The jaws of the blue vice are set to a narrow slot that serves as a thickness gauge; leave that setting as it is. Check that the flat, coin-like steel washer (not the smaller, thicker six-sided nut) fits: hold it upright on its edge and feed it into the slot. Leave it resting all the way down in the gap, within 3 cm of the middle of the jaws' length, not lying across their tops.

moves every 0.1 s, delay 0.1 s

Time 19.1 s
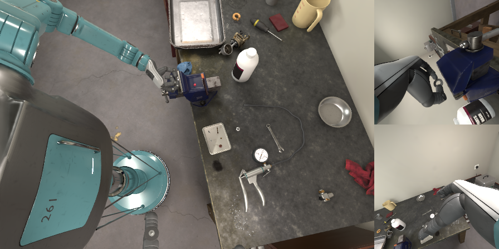C575 R505573232522561577592514463096t515488623i521606624m504606625e468577141 L494696350592535517481500598010t518471607i518437609m506455563e398624367

L500505500
L500505500
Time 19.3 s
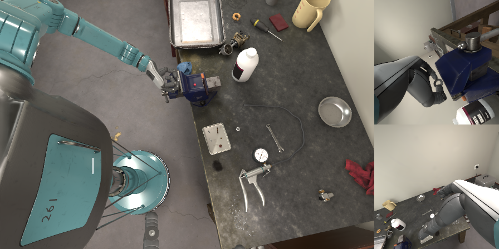C575 R505573232522561577592514463096t515488623i521606624m504606625e468577141 L494697350592535517481500598010t518471607i518437609m506455563e399624366

L500504500
L500503500
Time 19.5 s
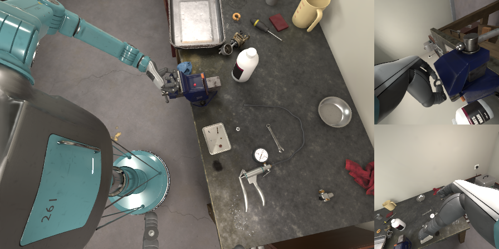C575 R505573232522561577592514463096t515488623i521606624m504606625e468577141 L494698350592535517481500598010t518471607i518437609m506455563e399625366

hold
L500500500
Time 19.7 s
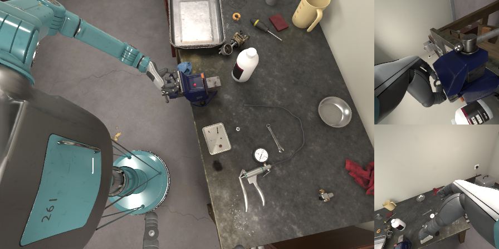C575 R505573232522561577592514463096t515488623i521606624m504606625e468577141 L494699350592535517481500598010t518471607i518437609m506455563e399625366

hold
Lt500497499i501505497
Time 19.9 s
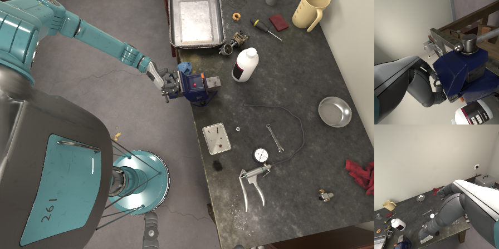C575 R505573232522561577592514463096t515488623i521606624m504606625e468577141 L494699350592535518481500598010t518471607i518437609m506455563e399625366

Lt500499499i500502499
Lt500501500i500499500
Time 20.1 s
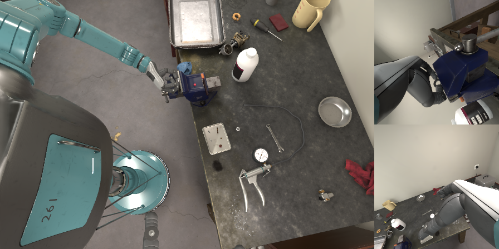C575 R505573232522561577592514463096t515488623i521606624m504606625e468577141 L494699350592535518481500598010t518471607i518437608m506455563e399625366

Lt500502500i500498500
Lt500503500i500497500
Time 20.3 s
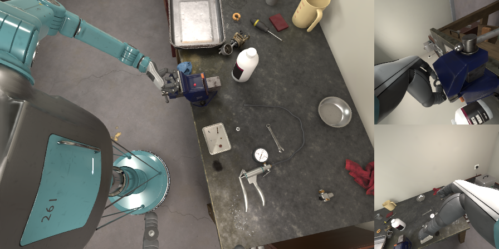C575 R505573232522561577592514463096t515488623i521606624m504606625e468577141 L494699350592535518481500598011t518472607i518436608m506455563e399625366

Lt500503500i500497500
Lt499504500i499496500
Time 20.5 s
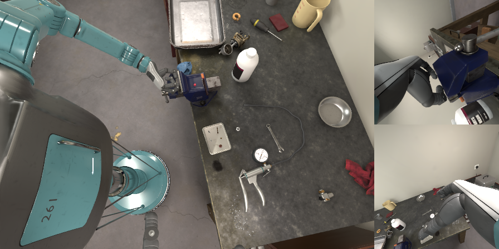C575 R505573232522561577592514463096t515488623i521606624m504606625e468577141 L494699350592535518481500598014t518474607i518434608m506455563e399625366

Lt499504500
L500499500i500497500m500500501
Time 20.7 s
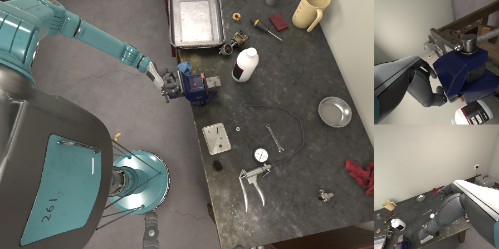C575 R505573232522561577592514463096t515488623i521606624m504606625e468577141 L494699350592535518481500598017t517476607i517432608m506455563e399625366

L500493500t499506500i499493499m500501505
L500484500t499506500i499492499m500500506
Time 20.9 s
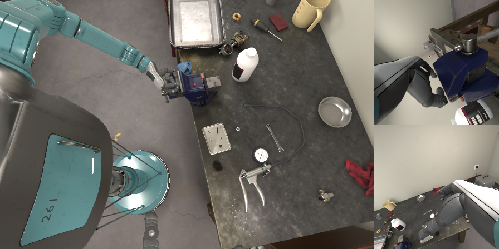C575 R505573232522561577592514463096t515488623i521606624m504606625e468577141 L494698350592535518481500598020t517478607i517431608m506455563e399625366

L500473500m500500506
L500464500m500500506
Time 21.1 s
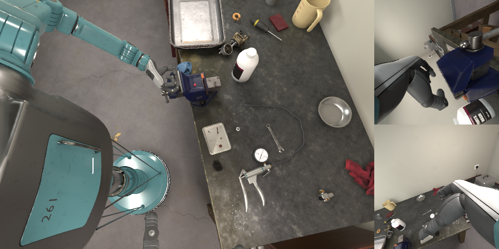C575 R505573232522561577592514463096t515488623i521606624m504606625e468577141 L494692350592535518481500598028t516483607i516424608m506456568e397621368

L500462500m500501505
L500466499
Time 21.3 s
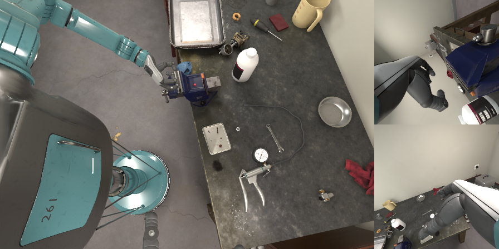C575 R505573232522561577592514463096t515488623i521606624m504606625e468577141 L494684350592536518481500598028t516483607i516423607m506456572e395615371

L500479499m500500502
L500492500
